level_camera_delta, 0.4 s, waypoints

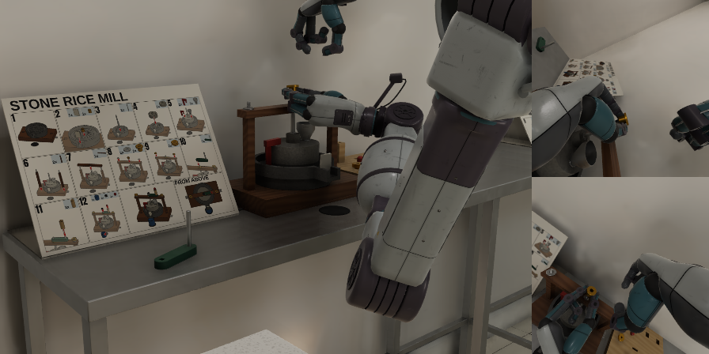R 116 95 1501, -4 100 4, -70 -5 71, 21, tips 24 29 134, 25 87 135, 9 54 93. L 62 179 1465, -64 -19 74, 76 -2 65, 2, tips 22 -42 152, 24 -73 155, 9 -56 79. Base. Camera 419, 0 25 97, 100 0 0

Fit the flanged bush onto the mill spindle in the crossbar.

R500500500500500500501t500500500i500500500m500500500 L500502500500500500498t501491497i501509497m500501501 B500500500
